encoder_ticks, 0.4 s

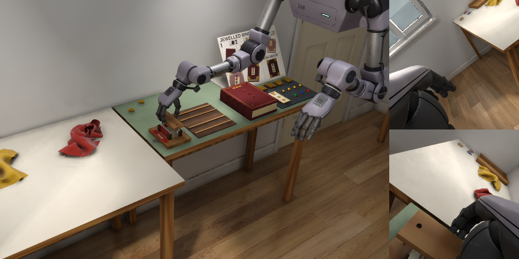R joints 18 -2 70 -2 -51 1, 587 -258 99, 0 0 -100, 100 0 0, 42, tips 15 16 124, 23 73 125, 5 74 125, -12 42 56, -28 40 51. L joints -14 9 138 5 -87 6, 370 290 272, 0 0 -100, -100 0 0, 96, tips 15 12 123, 26 -105 124, 5 -106 125, -16 -106 122, -40 -102 103. Torso joints 712. Base. Camera 1403 1007 1039, -50 -67 -55, -81 58 4
2252,2031,2841,2028,1469,2057,42,15,16,124,23,73,125,5,74,125,-12,42,56,-28,40,51,1890,2146,3618,2110,1060,2121,96,15,12,123,26,-105,124,5,-106,125,-16,-106,122,-40,-102,103,712,0,0,2048

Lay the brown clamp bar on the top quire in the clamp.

2253,2029,2831,2025,1479,2058,28,18,47,117,22,58,121,5,59,120,-12,42,56,-27,40,51,1890,2147,3618,2110,1060,2121,96,15,12,123,26,-105,124,5,-106,125,-16,-106,122,-40,-102,103,712,0,0,2048
